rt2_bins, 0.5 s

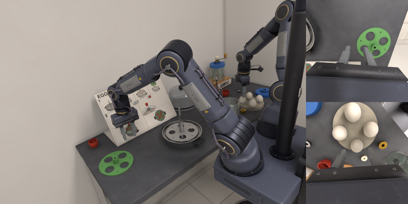R 339 -339 89, 0 0 -100, -64 77 0, 59. L 461 399 142, 0 0 -100, 15 99 0, 36. Camera -281 753 688, 74 -51 -44, -62 -77 -15

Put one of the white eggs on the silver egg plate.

0 129 128 92 128 127 129 126 128 128 128 128 128 128 172
